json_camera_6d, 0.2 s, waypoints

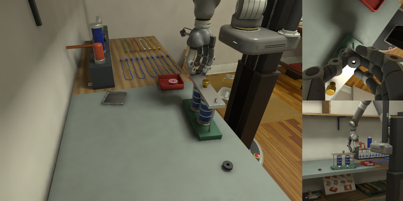R 197 -136 832, 1 83 56, 78 -36 52, 25, tips 0 -22 175, 30 15 176, 0 26 178, -30 15 176. Base. Camera 548, -1 -83 -56
{"arm": {"position": [0.197, -0.136, 0.832], "rotation": [-0.632, -0.424, 0.649, 0.775, -0.361, 0.518], "gripper": 0.025, "thumb": [0.000, -0.022, 0.175], "index": [0.030, 0.015, 0.176], "middle": [0.000, 0.026, 0.178], "ring": [-0.030, 0.015, 0.176]}, "base": [0.000, 0.000, 0.000]}

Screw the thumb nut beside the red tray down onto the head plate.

{"arm": {"position": [0.199, -0.136, 0.832], "rotation": [-0.736, -0.368, 0.568, 0.677, -0.419, 0.605], "gripper": 0.029, "thumb": [0.000, -0.025, 0.176], "index": [0.030, 0.017, 0.175], "middle": [0.000, 0.029, 0.178], "ring": [-0.030, 0.017, 0.175]}, "base": [0.000, 0.000, 0.000]}
